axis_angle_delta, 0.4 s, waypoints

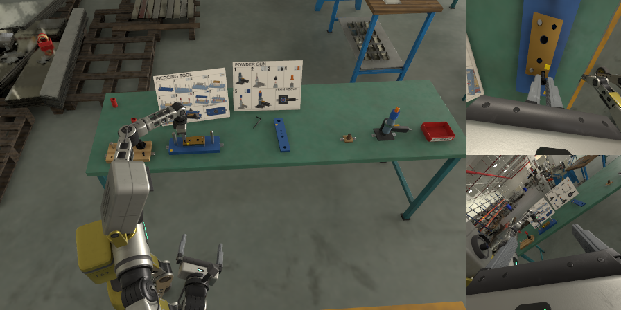R 289 -182 501, 37 91 -20, 83 -42 -36, 110. L 396 621 109, 1 -1 -100, -29 -96 0, 11. Base. Camera 239 -627 1518, 20 58 -79, 94 -34 -1

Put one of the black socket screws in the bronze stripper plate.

right position: 0.0 0.0 0.0
left position: 0.0 0.0 -0.9; rotation: -0.58 -0.78 0.23 0.1; gripper: 0.0
base: 0.0 0.0 0.0
